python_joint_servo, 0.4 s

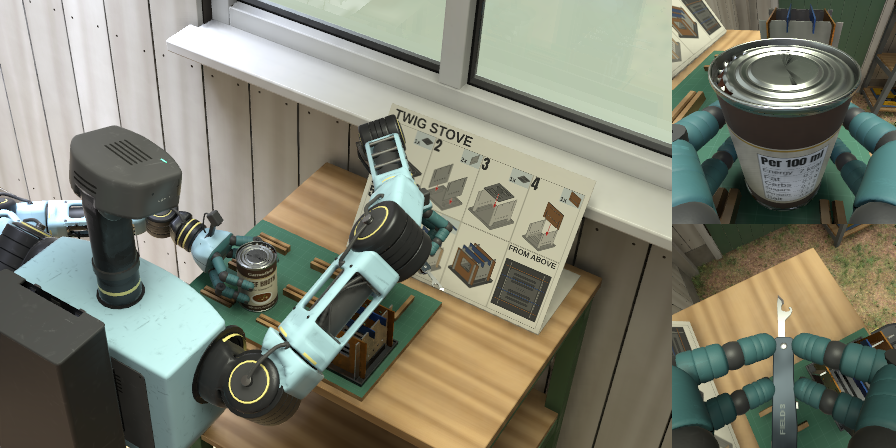R joints 125 18 -129 71 -68 115 63, 494 -257 200, -27 -58 -77, -89 45 -3, 9, tips 19 -12 109, 19 13 109, -19 14 109, -19 -14 109. L joints 37 60 -57 115 -49 39 -166, 414 37 66, 7 -96 -26, -100 -7 0, 64, tips 18 40 131, 19 -40 131, -19 -42 132, -19 42 131. Torso joints 581. Base. Camera -690 -845 1415, 64 41 -65, 56 -83 2
right.servo_j([2.183, 0.308, -2.252, 1.243, -1.187, 2.000, 1.101])
right.gripper.move(0.009)
right.move_thumb(0.019, -0.012, 0.109)
right.move_index(0.019, 0.013, 0.109)
right.move_middle(-0.019, 0.014, 0.109)
right.move_ring(-0.019, -0.014, 0.109)
left.servo_j([0.645, 1.040, -0.987, 2.010, -0.847, 0.677, -2.890])
left.gripper.move(0.064)
left.move_thumb(0.018, 0.040, 0.131)
left.move_index(0.019, -0.040, 0.131)
left.move_middle(-0.019, -0.042, 0.132)
left.move_ring(-0.019, 0.042, 0.131)
torso.move(0.581)
base.move(0.000, 0.000, 0.000)

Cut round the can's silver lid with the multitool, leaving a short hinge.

right.servo_j([2.196, 0.231, -2.088, 1.293, -0.951, 1.879, 1.472])
right.move_thumb(0.019, -0.013, 0.109)
right.move_middle(-0.019, 0.006, 0.104)
right.move_ring(-0.019, -0.006, 0.104)
left.servo_j([0.644, 1.039, -0.987, 2.009, -0.846, 0.677, -2.891])
left.gripper.move(0.049)
left.move_thumb(0.018, 0.030, 0.130)
left.move_index(0.020, -0.024, 0.130)
left.move_middle(-0.018, -0.025, 0.130)
left.move_ring(-0.018, 0.026, 0.130)
torso.move(0.580)
